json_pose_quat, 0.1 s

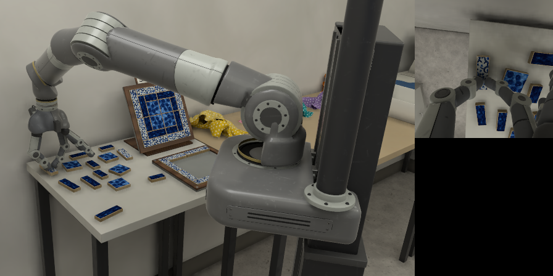R 706 -273 836, 1 0 -100, -59 -81 0, 2, tips 0 -14 176, 30 120 161, 0 11 178, -30 120 161. Base. Camera 53 917 1482, 14 -91 -39, -98 -17 6
{"arm": {"position": [0.706, -0.273, 0.836], "rotation": [0.001, -0.950, 0.311, -0.003], "gripper": 0.002, "thumb": [0.000, -0.014, 0.176], "index": [0.030, 0.120, 0.161], "middle": [0.000, 0.011, 0.178], "ring": [-0.030, 0.120, 0.161]}, "base": [0.000, 0.000, 0.000]}

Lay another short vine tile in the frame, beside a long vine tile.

{"arm": {"position": [0.697, -0.275, 0.851], "gripper": 0.000, "thumb": [0.000, -0.010, 0.174], "index": [0.030, 0.112, 0.167], "middle": [0.000, 0.006, 0.176], "ring": [-0.030, 0.112, 0.167]}}
